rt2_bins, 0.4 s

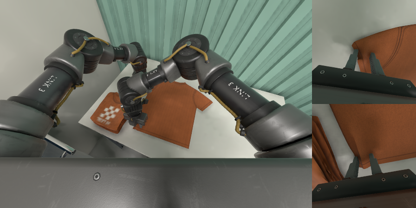R 360 103 14, -5 2 -100, -33 -94 0, 29. L 660 84 16, 17 -6 -98, -33 -94 0, 33. Base. Head 0 58. Camera 118 0 622, 53 0 -85, 0 -100 0

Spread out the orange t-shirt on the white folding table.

0 128 128 128 129 128 128 216 128 128 128 126 127 128 206 128 128 128 128 128
